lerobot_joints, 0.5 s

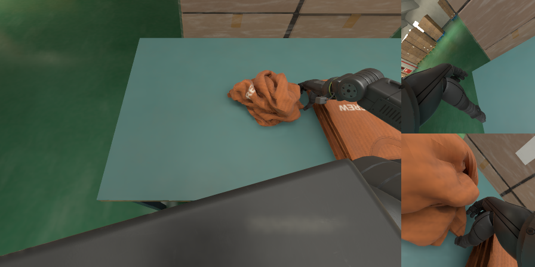R joints -47 72 31 107 65 -41 13, 413 -484 27, 0 0 -100, 100 -1 0, 56, tips 13 5 105, 18 73 105, 3 74 105, -10 74 102, -23 76 91. L joints 131 8 -115 76 100 -68 65, 587 -19 365, 0 0 -100, -100 0 0, 81, tips 13 10 103, 18 -89 104, 3 -90 105, -11 -90 102, -24 -88 86. Torso joints 689. Base. Head -15 62. Camera 115 -19 540, 45 -12 -88, -26 -97 0
{"right_j1.pos": -46.7, "right_j2.pos": 72.3, "right_j3.pos": 30.7, "right_j4.pos": 107.5, "right_j5.pos": 65.1, "right_j6.pos": -40.9, "right_j7.pos": 12.8, "right_grip.pos": 69, "right_thumb_x.pos": 12.6, "right_thumb_y.pos": 5.0, "right_thumb_z.pos": 104.6, "right_index_x.pos": 17.6, "right_index_y.pos": 73.4, "right_index_z.pos": 105.4, "right_middle_x.pos": 3.5, "right_middle_y.pos": 73.8, "right_middle_z.pos": 105.2, "right_ring_x.pos": -10.4, "right_ring_y.pos": 74.5, "right_ring_z.pos": 102.2, "right_little_x.pos": -23.5, "right_little_y.pos": 76.0, "right_little_z.pos": 91.4, "left_j1.pos": 130.9, "left_j2.pos": 8.2, "left_j3.pos": -114.7, "left_j4.pos": 75.6, "left_j5.pos": 100.4, "left_j6.pos": -67.8, "left_j7.pos": 64.5, "left_grip.pos": 100, "left_thumb_x.pos": 12.7, "left_thumb_y.pos": 10.3, "left_thumb_z.pos": 103.3, "left_index_x.pos": 17.7, "left_index_y.pos": -89.0, "left_index_z.pos": 104.3, "left_middle_x.pos": 3.3, "left_middle_y.pos": -89.5, "left_middle_z.pos": 105.2, "left_ring_x.pos": -10.5, "left_ring_y.pos": -90.1, "left_ring_z.pos": 102.1, "left_little_x.pos": -23.7, "left_little_y.pos": -87.9, "left_little_z.pos": 85.7, "t1.pos": 688.7, "forward.pos": 0.0, "left.pos": 0.0, "turn_left.pos": 0.0, "pan.pos": -15.1, "tilt.pos": 62.0}

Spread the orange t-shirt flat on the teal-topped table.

{"right_j1.pos": -46.2, "right_j2.pos": 72.7, "right_j3.pos": 28.8, "right_j4.pos": 106.7, "right_j5.pos": 64.7, "right_j6.pos": -39.4, "right_j7.pos": 13.2, "right_grip.pos": 69, "right_thumb_x.pos": 12.7, "right_thumb_y.pos": 4.4, "right_thumb_z.pos": 104.5, "right_index_x.pos": 17.6, "right_index_y.pos": 73.1, "right_index_z.pos": 105.4, "right_middle_x.pos": 3.4, "right_middle_y.pos": 73.1, "right_middle_z.pos": 105.3, "right_ring_x.pos": -10.4, "right_ring_y.pos": 75.0, "right_ring_z.pos": 102.2, "right_little_x.pos": -23.5, "right_little_y.pos": 76.0, "right_little_z.pos": 91.5, "left_j1.pos": 130.9, "left_j2.pos": 8.2, "left_j3.pos": -114.7, "left_j4.pos": 75.6, "left_j5.pos": 100.4, "left_j6.pos": -67.8, "left_j7.pos": 64.5, "left_grip.pos": 100, "left_thumb_x.pos": 12.7, "left_thumb_y.pos": 10.3, "left_thumb_z.pos": 103.3, "left_index_x.pos": 17.7, "left_index_y.pos": -89.0, "left_index_z.pos": 104.3, "left_middle_x.pos": 3.3, "left_middle_y.pos": -89.5, "left_middle_z.pos": 105.2, "left_ring_x.pos": -10.5, "left_ring_y.pos": -90.1, "left_ring_z.pos": 102.1, "left_little_x.pos": -23.7, "left_little_y.pos": -87.9, "left_little_z.pos": 85.7, "t1.pos": 688.6, "forward.pos": 0.0, "left.pos": 0.0, "turn_left.pos": 0.0, "pan.pos": -15.1, "tilt.pos": 62.0}
